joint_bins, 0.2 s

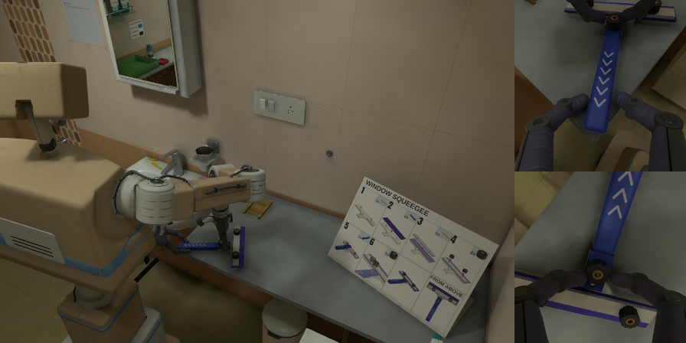R joints 72 34 -101 89 -69 -14 108, 368 -267 23, -1 0 -100, 81 58 0, 23, tips 0 -22 130, 0 18 130. L joints 33 2 -93 82 3 -41 135, 313 -143 17, 42 -62 -66, -83 -56 0, 30, tips 0 26 146, 0 -21 145. Torso joints 606. Base. Camera -565 -762 1076, 77 29 -57, 35 -94 -1

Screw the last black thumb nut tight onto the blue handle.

132 133 130 137 122 129 132 79 128 123 129 128 134 128 128 128 128 128 128 128 128 62 128 128 128 128 126 128 128 128 128 128
